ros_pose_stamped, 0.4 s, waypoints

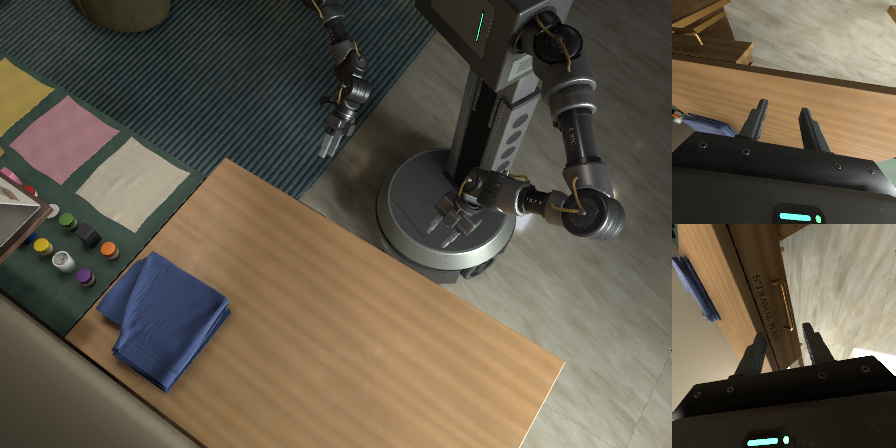R 469 -109 832, 68 30 -67, -62 -26 -74, 50. L 393 341 944, 49 -4 -87, -18 97 -15, 44. Base. Camera 987 853 2482, -22 -40 -89, -85 53 -3
right_pose: {position: {x: 0.4687, y: -0.1088, z: 0.8322}, orientation: {x: -0.763, y: 0.504, z: -0.220, w: 0.340}}
right_gripper: {position: 0.0505}
left_pose: {position: {x: 0.3935, y: 0.3407, z: 0.9440}, orientation: {x: -0.109, y: 0.961, z: -0.051, w: 0.250}}
left_gripper: {position: 0.0442}
base: {forward: 0.0000, left: 0.0000, turn_left: 0.000}

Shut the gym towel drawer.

right_pose: {position: {x: 0.4649, y: -0.1129, z: 0.8381}, orientation: {x: -0.764, y: 0.502, z: -0.220, w: 0.340}}
left_pose: {position: {x: 0.3942, y: 0.3406, z: 0.9434}, orientation: {x: -0.109, y: 0.961, z: -0.051, w: 0.250}}
